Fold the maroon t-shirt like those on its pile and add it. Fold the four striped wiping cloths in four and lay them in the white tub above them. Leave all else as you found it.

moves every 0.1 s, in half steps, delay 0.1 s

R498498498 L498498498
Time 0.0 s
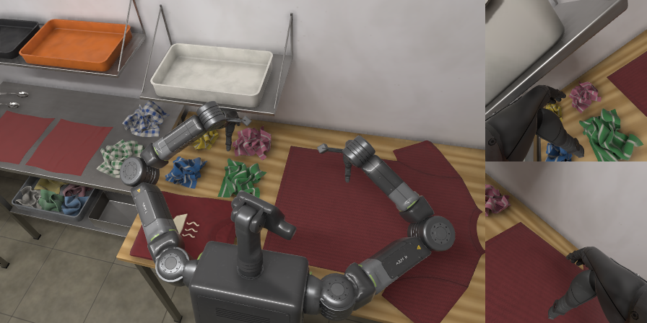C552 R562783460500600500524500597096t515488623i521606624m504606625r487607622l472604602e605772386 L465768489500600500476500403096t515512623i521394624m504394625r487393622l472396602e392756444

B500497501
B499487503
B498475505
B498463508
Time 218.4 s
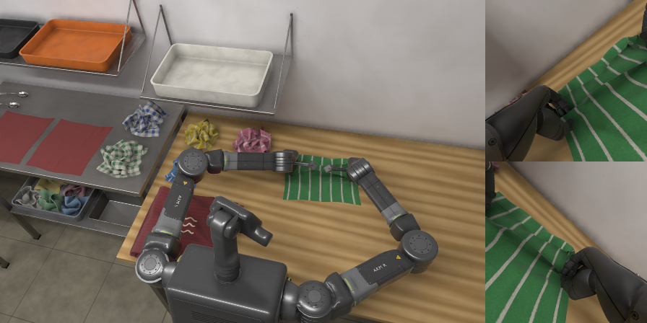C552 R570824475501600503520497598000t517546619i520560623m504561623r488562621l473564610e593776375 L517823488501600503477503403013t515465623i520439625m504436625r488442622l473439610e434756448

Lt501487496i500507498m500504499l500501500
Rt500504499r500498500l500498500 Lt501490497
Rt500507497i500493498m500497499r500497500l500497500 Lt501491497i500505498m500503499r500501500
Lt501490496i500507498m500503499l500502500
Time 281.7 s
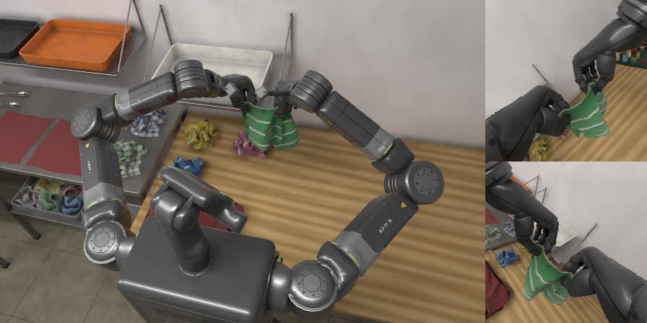C552 R506699444478597510492488599000t517545622i520560626m504559625r487554622l472556609e575697378 L484699450524597498442512419000t515454621i521441625m504443624r488445622l472444609e386688431

hold
hold
hold
hold
B502503500
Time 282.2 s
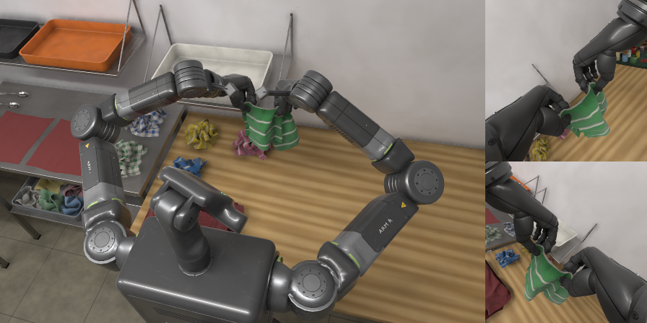C552 R506699444478597510492488599000t517545622i520560626m504559625r487554622l472556609e575697378 L484699450524597498442512419000t515454621i521441625m504443624r488445622l472444609e386688431

B507511501
B516524502
B524536503
B529544504
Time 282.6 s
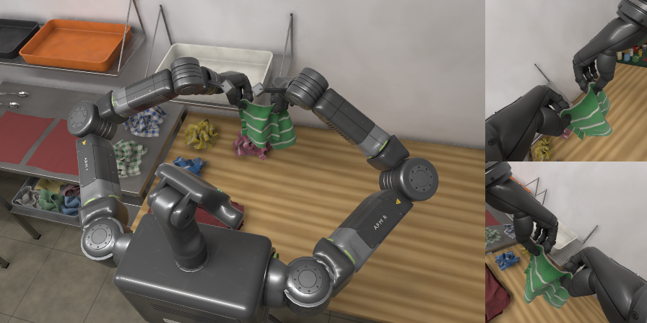C552 R499699451478597511492487599000t517545622i520560626m504559625r487554622l472556609e567696387 L478698456523597499442513419000t515454621i521441625m504443624r488445622l472444609e378688439

B531548505
B531547505
B527540504
B521531502
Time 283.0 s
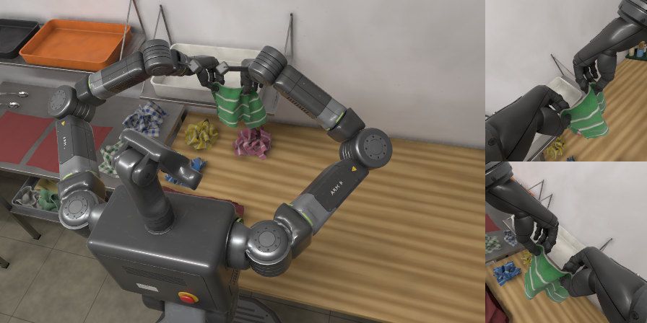C552 R479699472479597509490488599000t517545622i520560626m504559625r487554622l472556609e551696406 L458699478524597498444512418000t515454621i521441625m504443624r488445622l472444609e362688456

B511518501
hold
hold
hold
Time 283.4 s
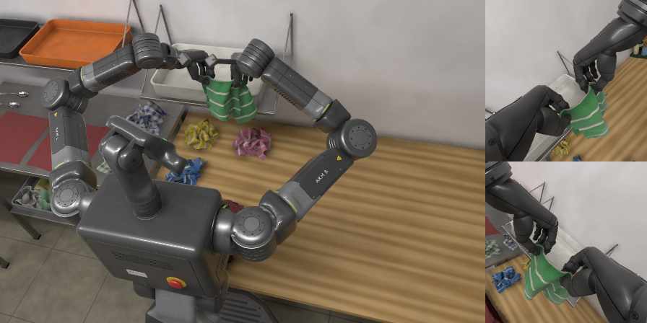C552 R477699474478597510490488599000t517545622i520560626m504559625r487554622l472556609e548697409 L456699480524597498444512418000t515454621i521441625m504443624r488445622l472444609e358687460

hold
hold
hold
hold
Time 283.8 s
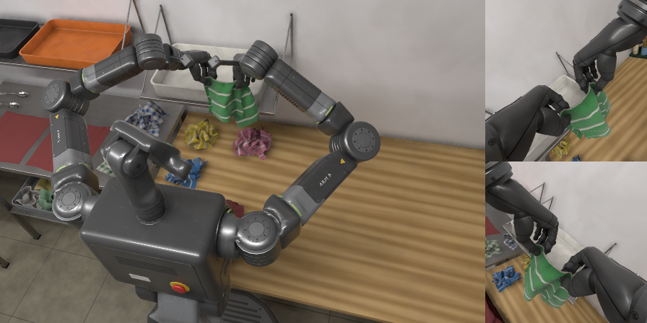C552 R477699475478597510490488599000t517545622i520560626m504559625r487554622l472556609e547697410 L456699480524597498444512418000t515454621i521441625m504443624r488445622l472444609e358688460

hold
hold
hold
hold
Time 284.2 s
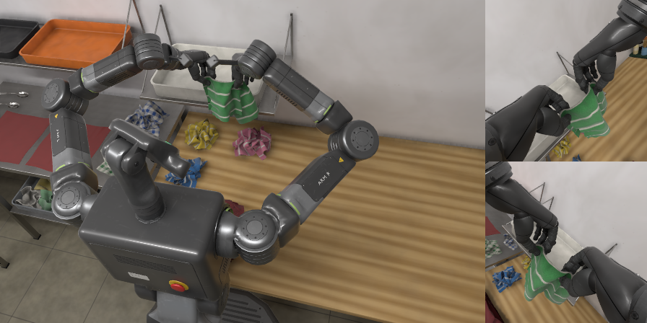C552 R477699475478597510490488599000t517545622i520560626m504559625r487554622l472556609e547696410 L456699480524597498444512418000t515454621i521441625m504443624r488445622l472444609e358688460

hold
hold
hold
hold
